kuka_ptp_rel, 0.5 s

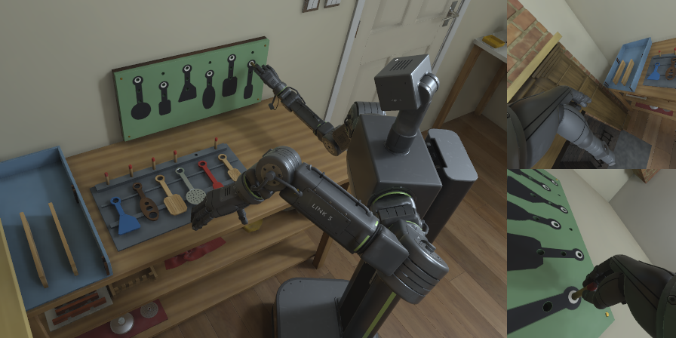R joints -3 30 52 70 -14 35 -6, 386 -735 255, 52 -85 5, 53 36 77, 2, tips 13 33 103, 21 48 105, 5 47 103, -8 36 47, -18 35 43. L joints 158 53 -131 96 107 -74 35, 504 294 546, 0 0 -100, -100 0 0, 81, tips 13 10 103, 18 -89 104, 3 -90 105, -11 -90 102, -24 -88 86. Torso joints 772. Base. Camera 511 854 1276, -7 -70 -71, -99 0 10

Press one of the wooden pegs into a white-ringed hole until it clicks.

R: PTP_REL {A1 -0.15, A2 -0.18, A3 0.04, A4 0.41, A5 0.00, A6 -0.19, A7 0.00}
R: GRIP(0.0)
R: SET_thumb({thumb_x -0.9, thumb_y -7.6, thumb_z 3.6})
R: SET_index({index_x 1.0, index_y 3.9, index_z 1.5})
R: SET_middle({middle_x 0.0, middle_y 4.2, middle_z 1.6})
